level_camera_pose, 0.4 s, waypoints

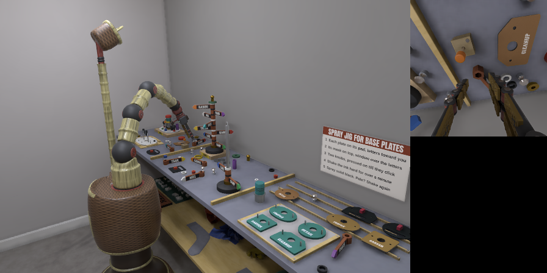R -140 675 2315, 38 91 14, -34 0 94, 46. Base. Camera 761, -1 28 96, 100 5 0
R465669829538591514466500594046 B500500500

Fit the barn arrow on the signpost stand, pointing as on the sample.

R468681830538591514465500594046
